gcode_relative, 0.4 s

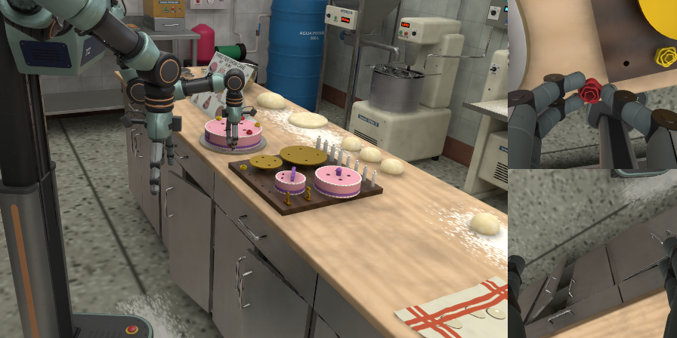R 359 -360 266, 0 0 -100, 0 100 0, 126, tips 0 -75 146, 12 74 147, -12 74 147. L 504 295 86, 1 2 -100, 19 -98 -2, 13, tips 0 16 145, 12 -14 146, -12 -15 146. Base. Camera 534 -1328 727, 3 91 -41, 100 -1 6

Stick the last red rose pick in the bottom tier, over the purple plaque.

T1 G91 G1 X-0.3 Y0.6 Z0.3
T2 G91 G1 X-37.2 Y77.8 Z28.7 A0.5 B0.0 C6.1 S0.0
